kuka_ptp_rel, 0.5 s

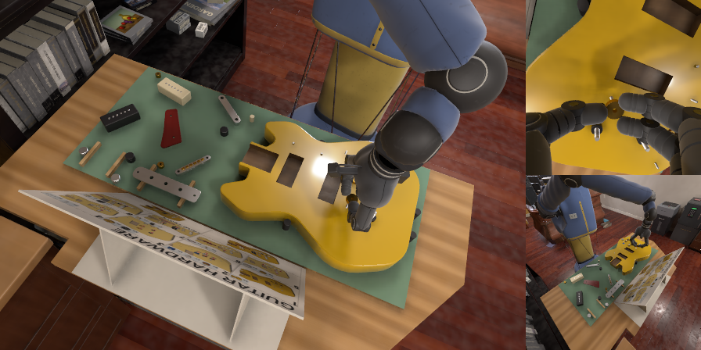R joints 121 -12 -121 74 -69 46 -37, 748 244 92, -13 -8 -99, -86 -49 15, 11, tips 0 -18 159, 15 15 161, -15 15 161. Torso joints 549. Base. Camera 1154 244 716, -47 -24 -85, -56 82 8

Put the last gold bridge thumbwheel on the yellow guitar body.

PTP_REL {A1 0.01, A2 0.18, A3 0.09, A4 0.29, A5 0.03, A6 -0.15, A7 0.13}
GRIP(0.0)
